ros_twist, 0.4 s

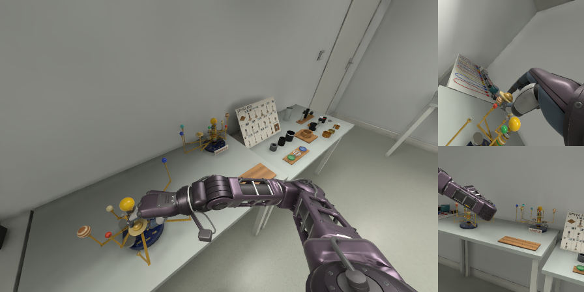R 347 81 270, 14 66 -74, 16 72 67, 10, tips 13 23 104, 13 54 105, 6 38 52, -8 36 47, -19 35 43. Base. Camera 130 -35 637, 72 -29 -63, -38 -93 0

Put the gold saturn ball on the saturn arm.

twist: {linear: {x: -0.033, y: 0.057, z: -0.122}, angular: {x: 0.02, y: 0.01, z: 0.58}}
gripper: {position: 0.000}
thumb: {thumb_x: 0.000, thumb_y: 0.000, thumb_z: 0.000}
index: {index_x: 0.000, index_y: 0.000, index_z: 0.000}
middle: {middle_x: 0.000, middle_y: 0.000, middle_z: 0.000}
ring: {ring_x: 0.000, ring_y: 0.000, ring_z: 0.000}
little: {little_x: 0.000, little_y: 0.000, little_z: 0.000}
cmd_vel: {linear: {x: 0.000, y: 0.000}, angular: {z: 0.000}}
